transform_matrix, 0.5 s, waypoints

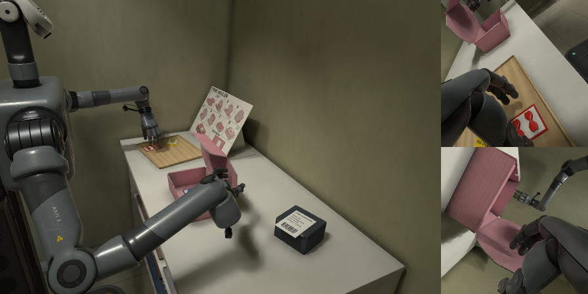R 580 -206 165, 87 47 -15, -48 88 -2, 50, tips 17 13 124, 27 80 125, 6 80 124, -16 80 121. L 454 481 55, 0 0 -100, -19 98 0, 68, tips 17 -4 124, 27 -89 125, 6 -89 125, -16 -89 121. Base. Camera 180 -947 681, 39 82 -42, 91 -42 3
right matrix: -0.121 -0.476 0.871 0.580 -0.093 0.879 0.468 -0.206 -0.988 -0.025 -0.150 0.165; gripper: 0.050; thumb: 0.017 0.013 0.124; index: 0.027 0.080 0.125; middle: 0.006 0.080 0.124; ring: -0.016 0.080 0.121
left matrix: -0.981 -0.194 0.000 0.454 -0.194 0.981 -0.002 0.481 0.000 -0.002 -1.000 0.055; gripper: 0.068; thumb: 0.017 -0.004 0.124; index: 0.027 -0.089 0.125; middle: 0.006 -0.089 0.125; ring: -0.016 -0.089 0.121
base: 0.000 0.000 0.000

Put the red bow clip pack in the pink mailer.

right matrix: -0.121 -0.477 0.871 0.581 -0.093 0.879 0.468 -0.207 -0.988 -0.024 -0.151 0.164; index: 0.027 0.079 0.125; middle: 0.006 0.080 0.125
left matrix: -0.981 -0.194 0.001 0.454 -0.194 0.981 -0.001 0.481 -0.001 -0.001 -1.000 0.019; thumb: 0.017 -0.007 0.124; index: 0.027 -0.086 0.125; middle: 0.006 -0.087 0.124; ring: -0.016 -0.086 0.121
